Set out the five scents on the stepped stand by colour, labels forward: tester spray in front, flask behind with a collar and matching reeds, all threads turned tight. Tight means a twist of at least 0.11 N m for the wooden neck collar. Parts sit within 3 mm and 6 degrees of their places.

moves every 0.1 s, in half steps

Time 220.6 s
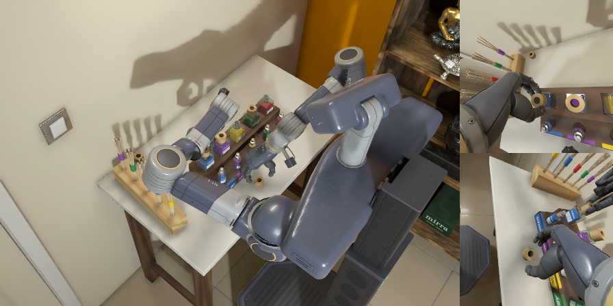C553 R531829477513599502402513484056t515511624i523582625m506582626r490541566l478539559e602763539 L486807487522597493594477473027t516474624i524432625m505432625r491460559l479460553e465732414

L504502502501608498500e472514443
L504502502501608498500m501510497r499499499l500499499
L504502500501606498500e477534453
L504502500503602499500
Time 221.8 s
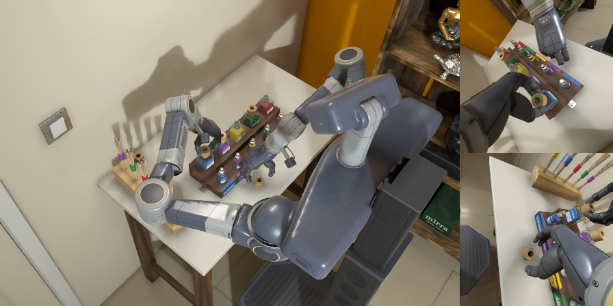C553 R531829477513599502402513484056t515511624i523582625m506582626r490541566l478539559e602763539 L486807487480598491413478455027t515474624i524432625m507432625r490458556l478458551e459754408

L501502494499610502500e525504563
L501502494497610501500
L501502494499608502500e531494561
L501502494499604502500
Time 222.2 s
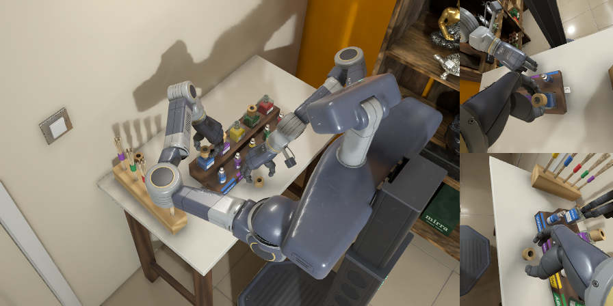C553 R531829477513599502402513484056t515511624i523582625m506582626r490541566l478539559e602763539 L486807487480598509409478534027t515474624i524432625m507433625r490458556l478458551e465755420

L498502495498582504500e524488541
L500502496498554504500
L499502497499528502500
L499500497499510502500
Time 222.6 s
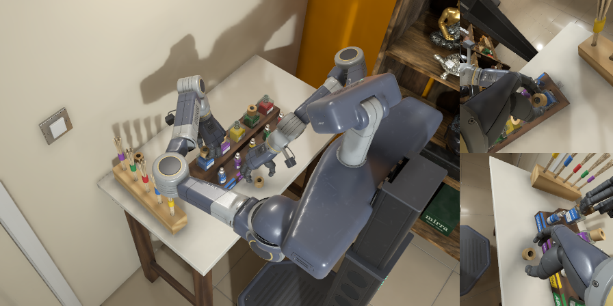C553 R531829477513599502402513484056t515511624i523582625m506582626r490541566l478539559e602763539 L486807487486598517432478570027t515474624i524432625m507433625r490458556l478458551e468753426

hold
hold
L501502498t500488497i499505499m500506498r500499500
Lt500499500i500501500m500501500r500499500
Lt500501500i500499500m500499500r500501500
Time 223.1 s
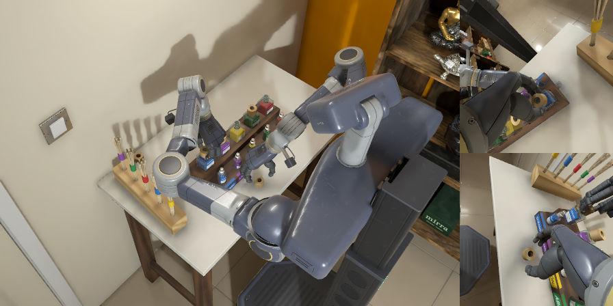C553 R531829477513599502402513484056t515511624i523582625m506582626r490541566l478539559e602763539 L486807487485598516433478571028t515475625i524432625m507432625r490457556l478458551e468753426

L501500498499496502500t500502500i500497500m500497500r500501500
L501498498500482500500t500503500i500496500m500496500
L501498498500462500500t500507500i500493500m500493500r500500502l500501501
L501498498500432500500t500506500i500495500r500500504l500502504e483506473
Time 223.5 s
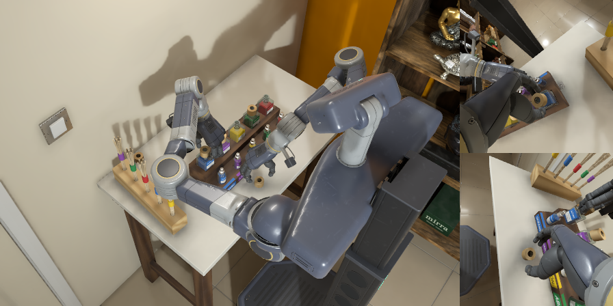C553 R531829477513599502402513484056t515511624i523582625m506582626r490541566l478539559e602763539 L486807487482598513419478555039t515480625i524426625m507426625r490459557l478458551e467754425

L502498501500406500500t500504500i500498500r500501503l501502506
L500498500499396502500t500501500r500501506l500501504e474504454
L500498500500394500500l500500502
L500498500500392500500m499500500r500500504l500500502e474498439
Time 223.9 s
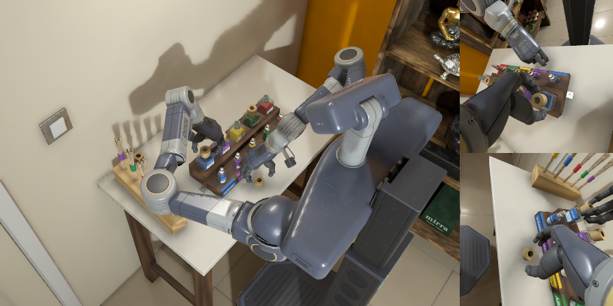C553 R531829477513599502402513484056t515511624i523582625m506582626r490541566l478539559e602763539 L486807487478597495404478481043t515482625i524425625m507424625r490460563l478460556e462755414

L500498500500390500500r500500502
L499498502500392500500i500499500r500500502e483484449
L497498501500392500500l501500501
L498498499501396498500e493462466
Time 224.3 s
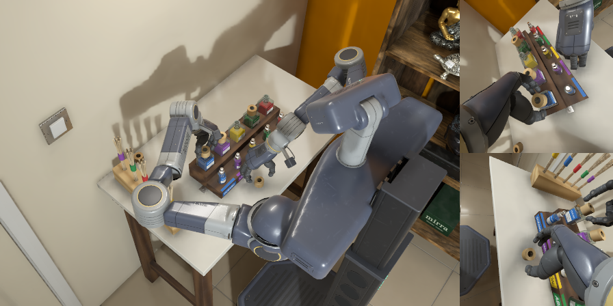C553 R531829477513599502402513484056t515511624i523582625m506582626r490541566l478539559e602763539 L486807487488597480450477417043t515482625i524424625m506424625r490460565l479460558e458751403

L498498499501400498500
L498498499500400500500l500501501
L501498498500400500500e509448508
L499500497500402500500
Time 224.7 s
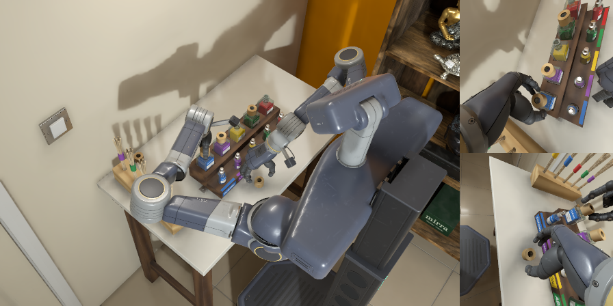C553 R531829477513599502402513484056t515511624i523582625m506582626r490541566l478539559e602763539 L486807487505597478521477405044t515482625i524424625m506424625r490460566l479461559e458740400

L499500497500402500500e517458531
L499500497501398498500
L499498497501394498500e524472550
L500498496498392499500
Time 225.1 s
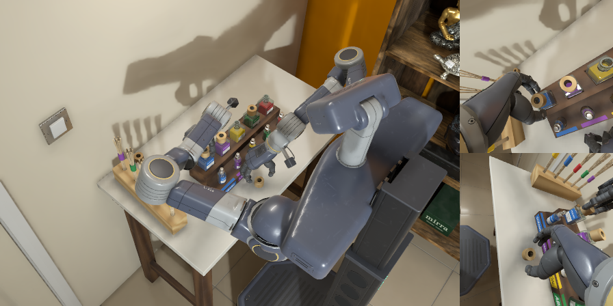C553 R531829477513599502402513484056t515511624i523582625m506582626r490541566l478539559e602763539 L486807487520597488582477448044t515482625i524424625m506424625r490460566l479461559e463732408

L500498496498392499500e529490560
L501500494500392500500
L501498494500392500500e526508552
L502500494498406499500
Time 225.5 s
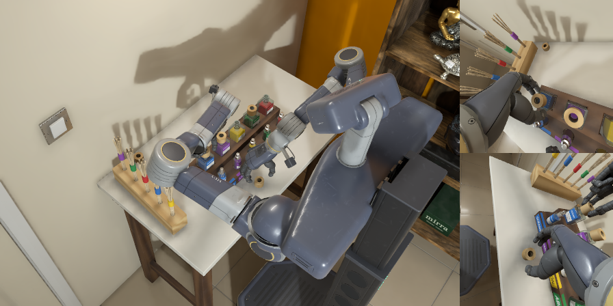C553 R531829477513599502402513484056t515511624i523582625m506582626r490541566l478539559e602763539 L486807487522597506594477524044t515482625i524424625m506424625r490460566l479461559e468732420

L502500496500434500500
L502500496500460500500
L502498496500482500500
L501498498
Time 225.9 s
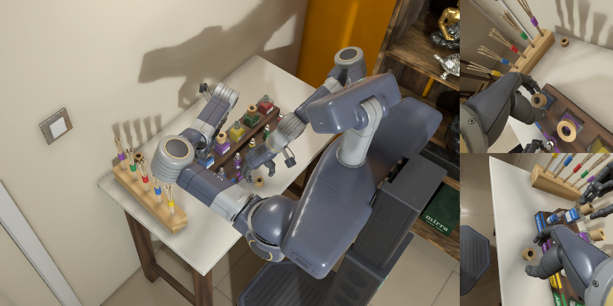C553 R531829477513599502402513484056t515511624i523582625m506582626r490541566l478539559e602763539 L486807487520597511585477548044t515482625i524424625m506424625r490460566l479461559e470734424

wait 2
Lt500494500i500504500m500505500
hold
Li500504500m500505500
Lt500495500i500504501m500505500
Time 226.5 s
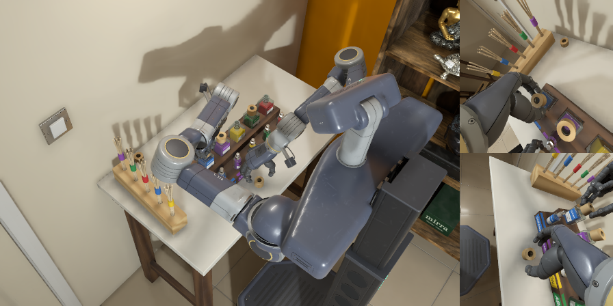C553 R531829477513599502402513484056t515511624i523582625m506582626r490541566l478539559e602763539 L486807487520597511585477548034t515477625i524428625m506429625r490460566l479461559e470734424

Lt500495500i500504501m500505500
Lt500495500i500505500m501500500
Lt500500499i500507500
Lt500495499i499504499m500503499
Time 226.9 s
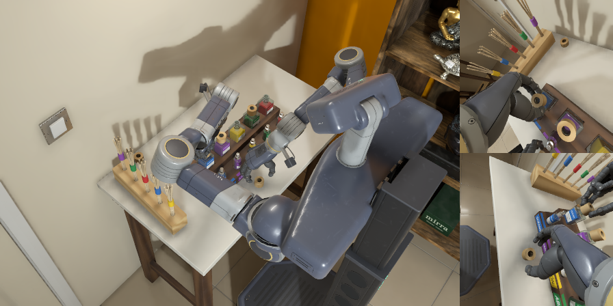C553 R531829477513599502402513484056t515511624i523582625m506582626r490541566l478539559e602763539 L486807487520597511585477548030t515475625i525432626m507430626r490460566l479461559e470734424

Lt501488497i499506498m499508498r500500498l500500499
Lt501485497i499506498r500500497l501500497
L501498498500508500500t501484496i499508498m500507498e503490499
L501498498500526500500t501483496m500507498r500500497l501499497
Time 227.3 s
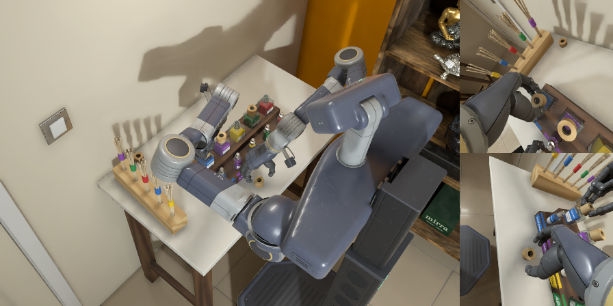C553 R531829477513599502402513484056t515511624i523582625m506582626r490541566l478539559e602763539 L486807487520597510587477543027t515473624i524432626m506431626r490460563l479461557e470733424

L500500500500550500500t501484496r500500497l501499498
L500500500500578500500m500508497l500499498e482494466
L500502500503598499500r500500497l500500498
L501502503503606499500e473498447
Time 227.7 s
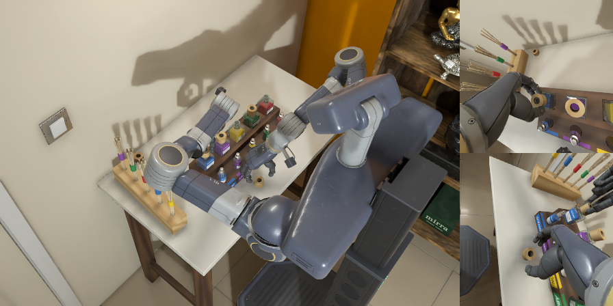C553 R531829477513599502402513484056t515511624i523582625m506582626r490541566l478539559e602763539 L486807487523597496596477483026t515474625i524433626m506432625r490460560l479460554e467732417

L501502503500608500500t501483495i498509498r500499497l500499498
L504502502500608500500t501481494m500509497l500499498e473512445
L504500502500606500500t501483495m500508498
L503500499500604500500t501481494m500509497r499499499l500499499e478532456
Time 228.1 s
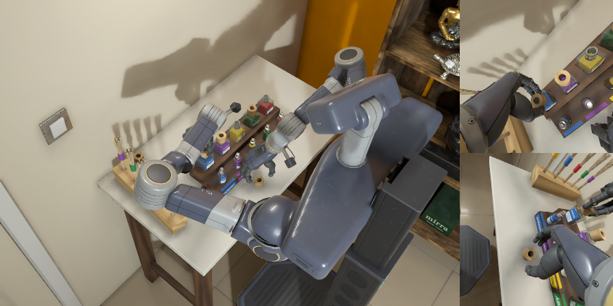C553 R531829477513599502402513484056t515511624i523582625m506582626r490541566l478539559e602763539 L486807487512597480553477418026t515473624i524433626m506432625r491459557l479459552e461734406

L503502499503600499500t501478493i499511496m500510496r499499499l500499499
L504502500503598499500i499511497e485542474
L505500498500598500500r500499499
L503500497500598500500
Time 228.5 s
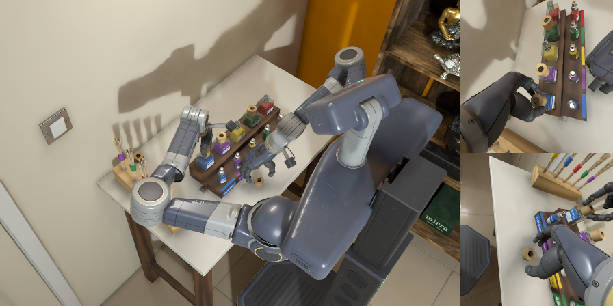C553 R531829477513599502402513484056t515511624i523582625m506582626r490541566l478539559e602763539 L486807487497597478483477404026t515473624i524433625m506432625r490458556l478458551e458743400

L503502497500600500500t501482495i498509498m500509497r500499499e498552514
L503502497501604503500t501484496i498508498m500508498
L504502495501608503500t501481494i498509497m500509497e509536541
L502504494500608500500t501479494i499511497m500510497
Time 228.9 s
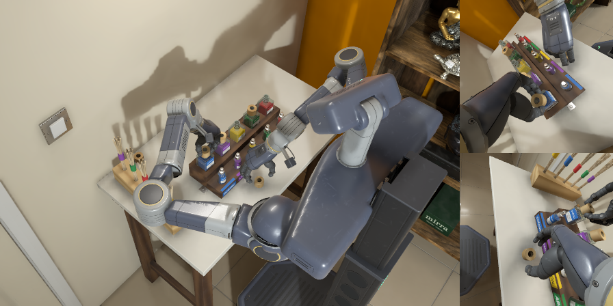C553 R531829477513599502402513484056t515511624i523582625m506582626r490541566l478539559e602763539 L486808487482598488419478445026t515473624i524433625m506432625r490457556l478458551e458753405

L502504496500608500500t501478493e521516559
L502504494499610502500
L501504494499610502500e528496562
L500504496499608502500
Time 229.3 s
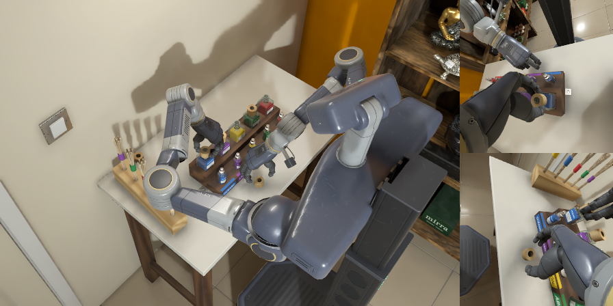C553 R531829477513599502402513484056t515511624i523582625m506582626r490541566l478539559e602763539 L486808487479598506405479522026t517473624i524433625m506432625r490457556l478458551e463755417

L500504496499606502500e529488554
L500504496499586502500t497478493i498511497
L498502495499558502500
L499502497501532503500t492478493
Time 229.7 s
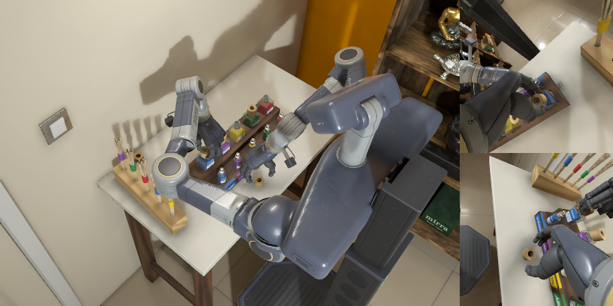C553 R531829477513599502402513484056t515511624i523582625m506582626r490541566l478539559e602763539 L486808487486598516431479569025t522473624i524433625m505433625r490457556l478458551e468753425

hold
L501502498498504504500t490479493
hold
Rt500504500i500498500m500497500 Lt492482495i499509498m501507498
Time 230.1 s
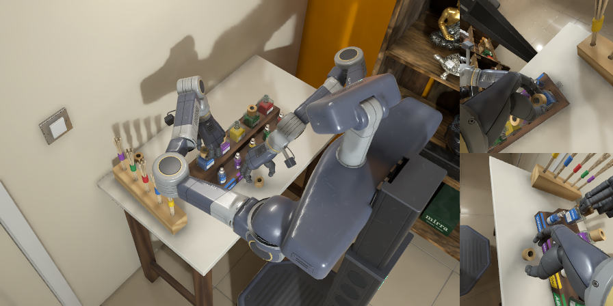C553 R531829477513599502402513484056t515511624i523582625m506582626r490541566l478539559e602763539 L486808487486598516433479571025t521473624i524433625m505433625r490457556l478458551e468753426

R500504500503500499500t500512500i500489500m500489500 Lt496492498i500504499m501503499
R498510499t500513500i500488500m500488500 Lt500501500i500499500m500499500
R499520497t500511500i500488500m500487500 Lt500502500i500498500m500498500
R499526497t500501499i500499500m500498499 Lt500503500i500496500m500497500
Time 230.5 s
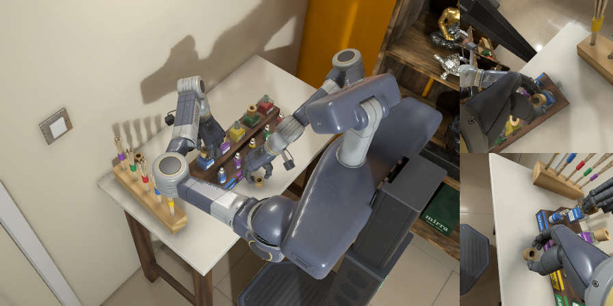C553 R531832477514599503402514484029t515525625i523569625m506568626r490541566l478539559e601764538 L486808487486598516433478571029t522475624i524431625m505431625r490457556l478458551e468753426

R501524498t500506498i500497499m500496498r500500499l501500499 Lt499504500i500496500m500496500
R501516498t500503500i500496500m500498500r500500501l501500500 L501500498t497505500i499495500m500495500r500501504l500501503
R501508498t500499500i500496500 Lt495504500
R501504498t500501500i500501500m501500500 Lt495502500i500498500m501498500r500502507l501502506
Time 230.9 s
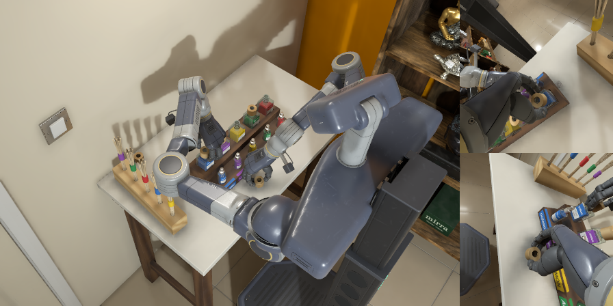C553 R530836477514599503402514484029t515524624i524567625m506567626r490540566l479539559e601767538 L486808487485598516433478571039t518480624i523426625m505426625r490458559l478459554e468753426

Rt501509498i500499499m500497498r500500498l500501498 Ll500501503
Rt502517496i499496499m500495497r500500497l501500497 Lt498500500r500500504l500500503
Rt501514497l501500497 Lr500500502l500500502
Ri499494499m500493498r500500497l501500497 Lr500500502
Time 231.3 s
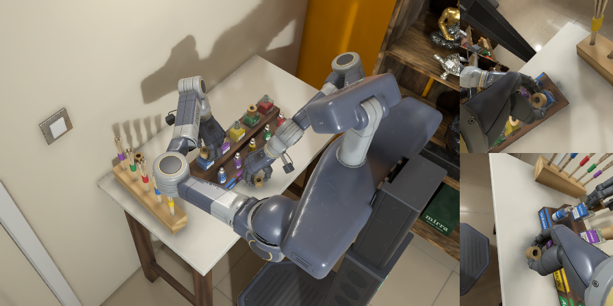C553 R531836477514599503402514484026t516527624i523568625m506568625r490540563l479539557e601767538 L486808487485598516433478571039t516480624i524426625m506426625r490459564l478460558e468753426

Rr500500497
Rl500500498 Lr500500502l501500501
Rr500500497l500500498
R499500497
Rr500501497l500501498 Ll500501501
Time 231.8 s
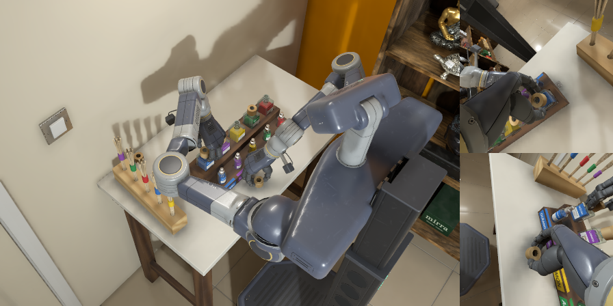C553 R530836477514599503402514484026t516527624i524568625m506567625r490540559l479539554e601767538 L486808487485598516433478571039t516480624i524426625m506426625r490459566l479460559e468753426

hold
hold
R501496498r500501498l500501499 L501488498t499501500i500499500m500499500
R501490498 L500476496
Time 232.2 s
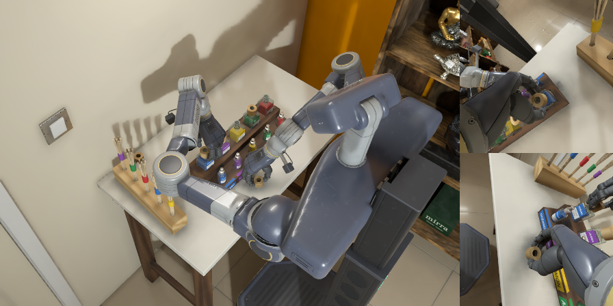C553 R530835477514599503402514484026t516527624i524568625m506567625r490541557l478541552e601767538 L486807487485598516433478571040t515481624i524426625m506426625r490459566l479461560e468753426

R501478498 L501464492500492500500e497478492
R499466502500496500500r499501499l500501499 L502458486499482497500e493466486
R496456509500486500500 L504466471498464495500e481474468
R491446516501478498500 L507480459496446494500e471488446
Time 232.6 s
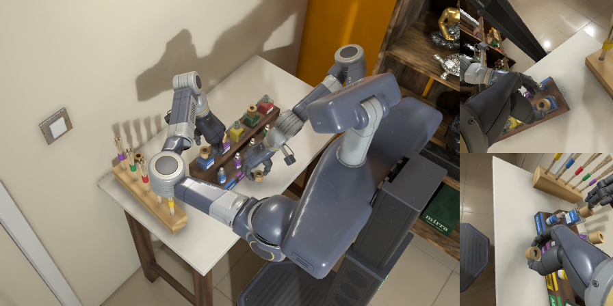C553 R530827479514599504404514477026t516527624i524568625m506567625r490542556l478542551e602760539 L487799482484598511419481556041t515481624i524425625m506425625r490459566l479461560e466747422

R487438525501466498500 L507494449495434491500e464504430
R481434533500456500500t500513497i499493499m500493498r500501500 L507502444494428489500e463516414
R478432541498450499500t500515496i499493498m500492497 L505506441497424488500
R479430545498446499500t501516496i499492498m500491497 L507506442498424488500
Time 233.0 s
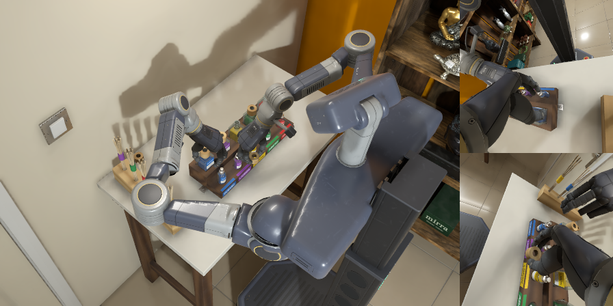C553 R525812488512599508417515446026t515527624i524568625m506567625r490543556l478542551e605746539 L488800470489599501401489504041t515481624i524425625m506425625r490459566l479461560e458749403

R479434543500442500500 L507506442501424487500
R481442544500442500500 L507506442503424488500
R481456544498442499500 L507508444503430488500e502514379
R479468545498442499500 L506512450504438491500
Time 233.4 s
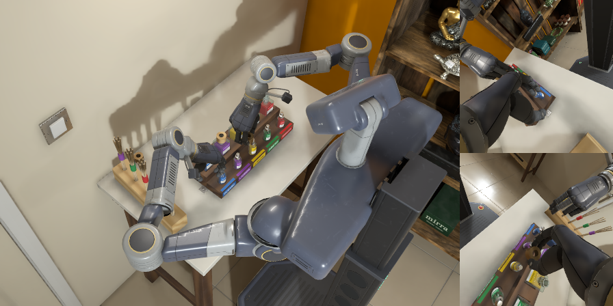C553 R520801499507599512448514416026t515527624i524567625m506567625r490543556l478542551e602749539 L490802458498600499413498451041t515481624i524425625m506425625r490459566l479461560e456754376

R478482547500442500500e445510501 L504518465502456494500
R480494548502442501500e444502498 L503522477502474496500
R481500549503442499500e439506496 L502514490501488498500
R480500546501446498500e438506493
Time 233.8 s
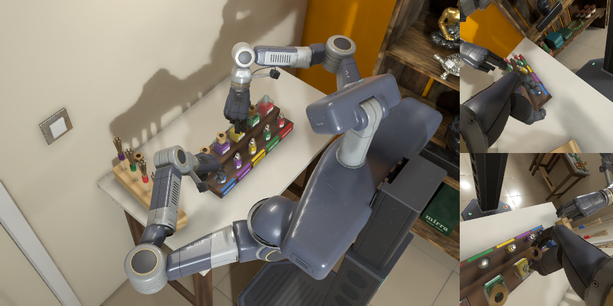C553 R515799509502599514489514402026t515527624i524567625m506567625r490543556l478542551e590751539 L490805454500600500423500436041t515481624i524425625m506425625r490459566l479461560e458756363

R483500539500454500500e445498492 L503500499500500500500
R489502530500462500500e460496492
R493504521502474501500e470502494
R494506513502484501500e478502495
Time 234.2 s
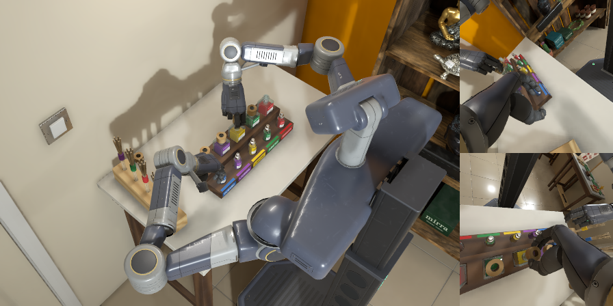C553 R512800516498599514514514402026t515527624i524567625m506567625r490543556l478542551e581751537 L490805454500600500423500436041t515481624i524425625m506425625r490459566l479461560e458756363

Re488498497
hold
hold
hold
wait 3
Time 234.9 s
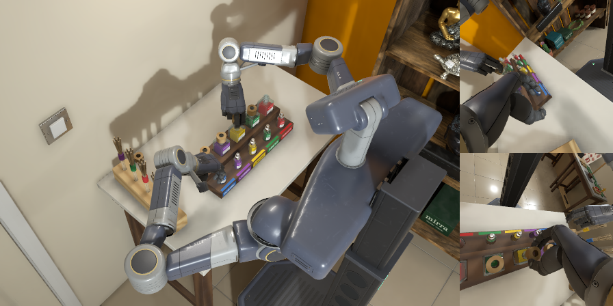C553 R512800516498599514516514402026t515527624i524567625m506567625r490543556l478542551e580751537 L491805454500600500423500436041t515481624i524425625m506425625r490459566l479461560e458756363

R504498502 L503500499
hold
hold
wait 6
R503500499498498499500
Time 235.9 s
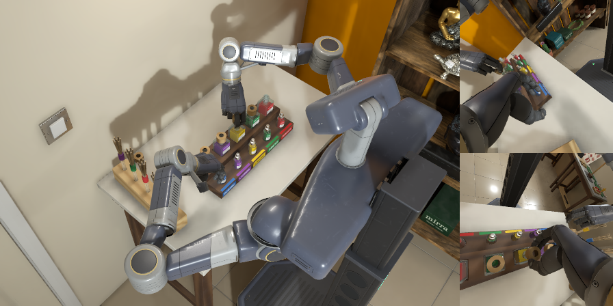C553 R512800516498599514516514402026t515527624i524567625m506567625r490543556l478542551e580751537 L491806454500600500423500436041t515481624i524425625m506425625r490459566l479461560e458756363

R502502501
R502506501t503516496
R503512499
R503518499
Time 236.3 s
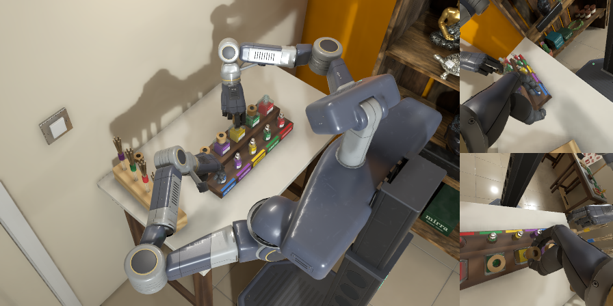C553 R512802517498599513516513402026t516527624i524568625m506567625r490543556l478542551e580752537 L491806454500600500423500436041t515481624i524425625m506425625r490459566l479461560e458756363

R503520499
R503516499
R503510499
R503504499
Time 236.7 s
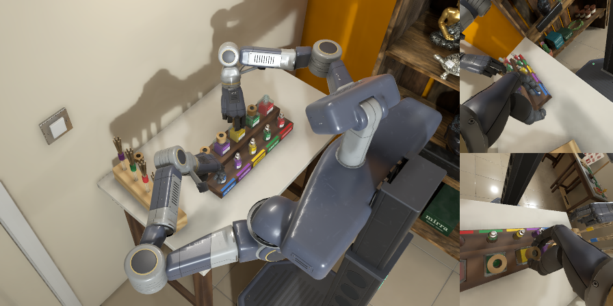C553 R512805517498599513516513402026t517527624i524567625m506567625r490543556l478542551e580754537 L491806454500600500423500436041t515481624i524425625m506425625r490459566l479461560e458756363

hold
hold
R502504501500518500500t500520494i499491498m499490497
R502504501500540500500e530502506
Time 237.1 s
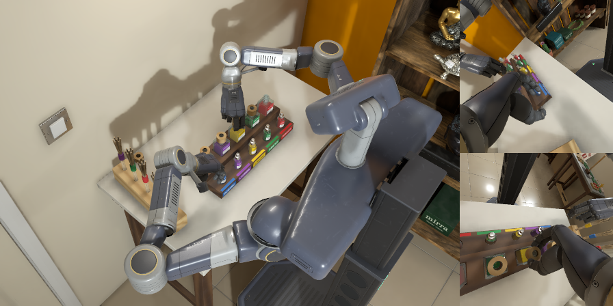C553 R512805517500599513507513401025t516527624i524567625m506567625r490543556l478542551e581755537 L491806454500600500423500436041t515481624i524425625m506425625r490459566l479461560e458756363

R503502499500568500500t501521494
R500502500500594500500e568504509
R500504500500606500500e579492508
R502504501502608501500
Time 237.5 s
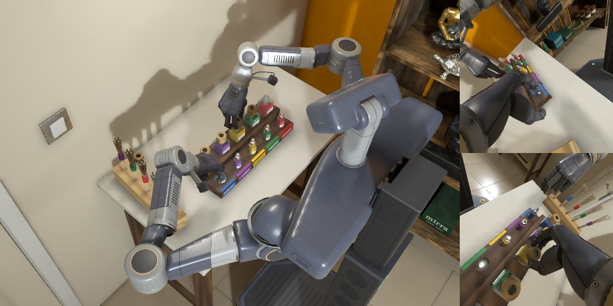C553 R512806517508599510441513420025t515527624i524567625m505567625r490543556l478542551e595754539 L491806454500600500423500436041t515481624i524425625m506425625r490459566l479461560e458756363

R501502503502606501500e564470499
R503502503499604502500e553444494
R503504503499596502500e533426490
R504504502500588500500e514452493
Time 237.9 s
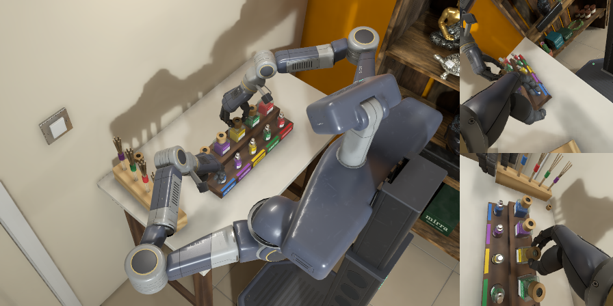C553 R512806517512599502402513482025t515527624i524567625m505567625r490543556l478542551e606742538 L491806454500600500423500436041t515481624i524425625m506425625r490459566l479461560e458756363

R506504502501584498500e501490498 L500500500
R506504502500584500500e492518503
R506504501500586500500e475510502
R506504501501590498500
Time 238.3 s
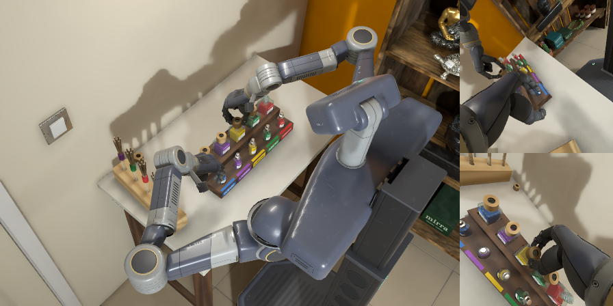C553 R512806517511599493411512544025t516528624i524567625m505567625r490543556l478542551e605742538 L491806454500600500423500436041t515481624i524425625m506425625r490459566l479461560e458756364

R506504501501596498500
R504504500501602498500
R507504499501606498500e410490492
R507504499501608498500
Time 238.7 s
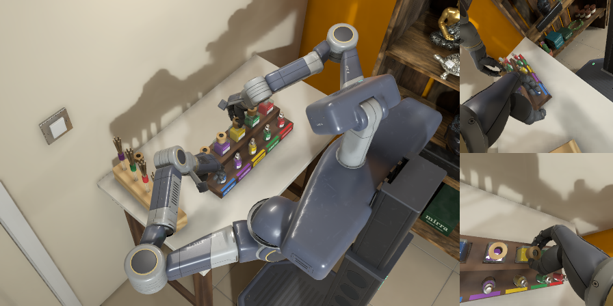C553 R512806517503599488468512594025t516528624i524567625m505567625r490543556l478542551e589739537 L490806454500600500423500436041t515481624i524425625m506425625r490459566l479461560e458756364

R507504499501610498500e409504483
R506504496499610497500e413486474
R506504496499608497500e425468468
R506504496499606497500e436466466
